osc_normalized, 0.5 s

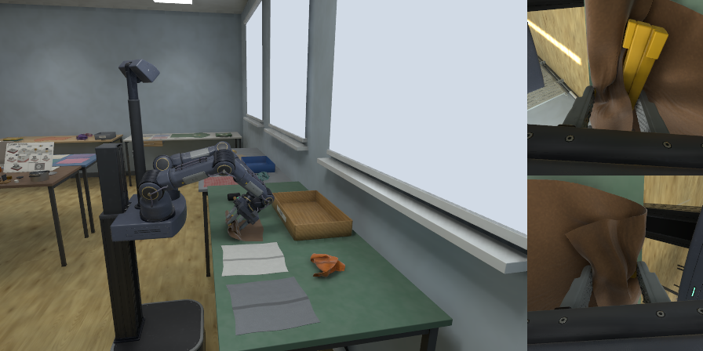R 423 -128 43, -70 14 -70, -71 -1 70, 51. L 420 -48 41, -68 -29 -68, 71 0 -71, 48. Base. Camera 312 -1622 688, 17 95 -25, 99 -17 0

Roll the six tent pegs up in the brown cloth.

[0.006, -0.008, 0.009, -0.002, 0.078, 0.000, 0.15, 0.003, -0.004, 0.012, -0.001, 0.078, 0.000, 0.22, 0.000, 0.000, 0.000]
